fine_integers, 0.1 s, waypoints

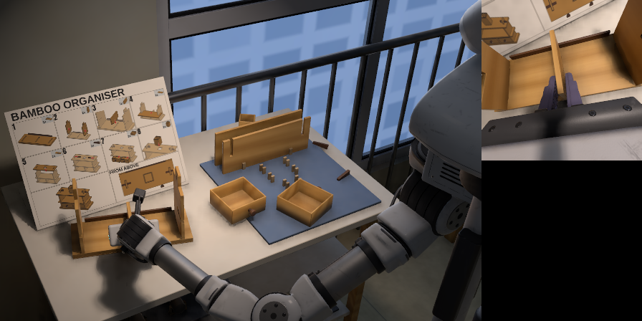R 857 226 42, 64 -42 -64, -55 -83 0, 14. Base. Camera -92 927 1081, 54 -61 -58, -74 -68 3
85737,22649,4172,25346,-7654,11821,1431,0,0,0

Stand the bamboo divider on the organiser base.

85773,22639,4056,25408,-7467,11708,2226,17,15,0
